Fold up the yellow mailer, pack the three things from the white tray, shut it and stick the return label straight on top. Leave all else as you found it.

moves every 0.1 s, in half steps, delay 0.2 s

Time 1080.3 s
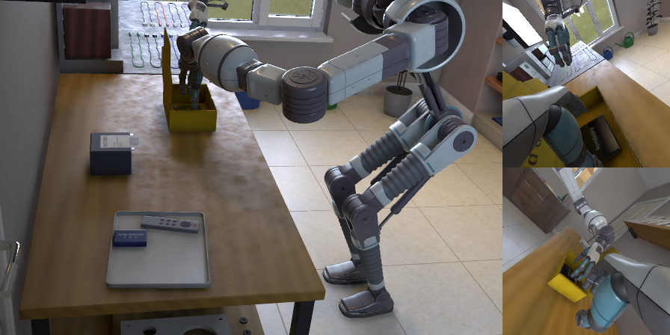C528 R465672791475592470508472405046t521525653i530591655m506591655e558619902 L470693732500600500527500404101t522502653i530381655m506380655e549641622

L547460415t500489500i500511500m500510500
L548478407501492498500t500489500i500511500m500511500e568484427
L534490408499476497500t500496500i500505500m500511500e571482428
L522494412498464499500t500497500i500505500m500505500e571482435
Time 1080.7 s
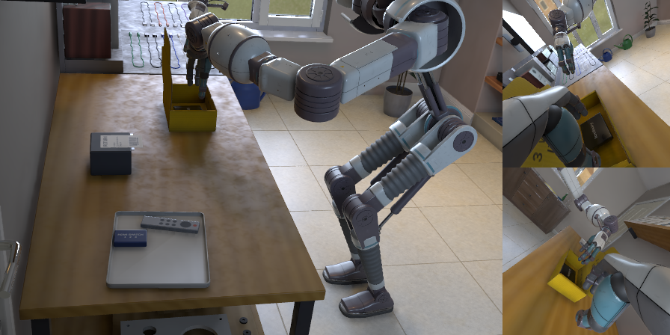C528 R465672791475592470508471405046t521525653i530591655m506591655e558619902 L479683716500600500529500404077t522490653i530394655m506390655e560636609

L519498415500460500500t500497500i500503500m500505500e574486440
L519496415500462500500t500499500i500502500m500501500e574486444
L519498413501462498500t500493500i500504500m500503499e572484450
L518498413501460498500t500499500i500501500m500502500
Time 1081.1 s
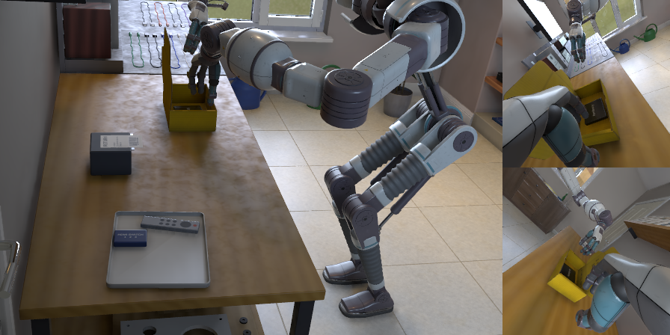C528 R465672791474592470508471405046t521525653i530591655m506591655e558619902 L483682699500600500553500415067t522486653i530399655m506397655e575633597

L517496415500460500500t500496500i500503500m500502500
L519496415498460499500t500501500i500499500
L519496415498462499500
L513498413500462500500
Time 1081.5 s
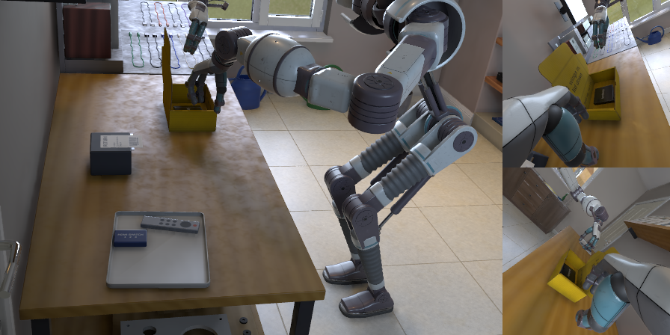C528 R465672791474592470508471405046t521525653i530591655m506591655e558619902 L487681681501600500575500434062t522483653i530401655m506399655e590631588

L510498416500460500500e564486472
L503500418498460499500e553482477
L498500420498460499500
L491502422498460499500
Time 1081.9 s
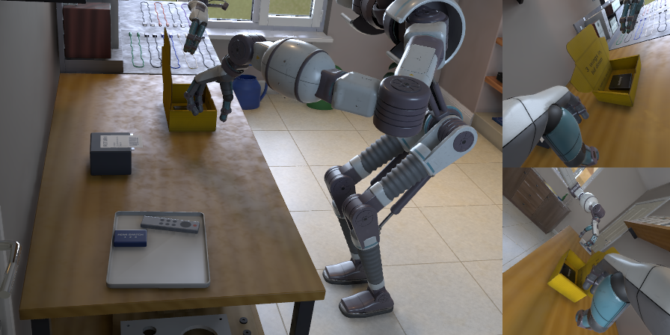C528 R465672791474592470508472405046t521525653i530591655m506591655e558619902 L489681663501600500591499458064t522484653i530400655m506399655e603628582

L486504424499462502500
L480504427499462502500
L476504427498460499500
L474504426498460499500
